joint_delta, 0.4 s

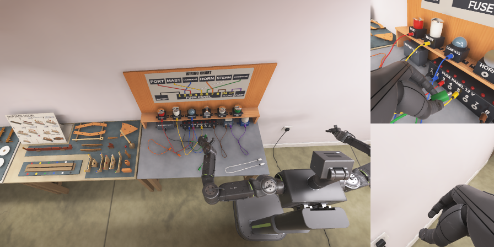R joints 87 78 -117 97 34 -39 138, 539 -473 97, 49 32 -81, 37 -92 -14, 12, tips 13 22 105, 13 57 106, 5 36 62, -9 33 56, -18 33 50. L joints 112 103 -128 110 34 -32 122, 483 515 189, 65 -36 -67, -44 -89 5, 2, tips 14 -30 104, 13 -51 105, 6 -38 52, -9 -37 47, -18 -35 43. Torso joints 753. Base. Camera -166 593 1538, 50 5 -87, -2 -100 -6

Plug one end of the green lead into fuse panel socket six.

R510503492504503499497501t500500500i500500500m500500500r500500500l500500500 L331148474311487320881499t503479491i504520491r500500500l500500501 T498 B500500500
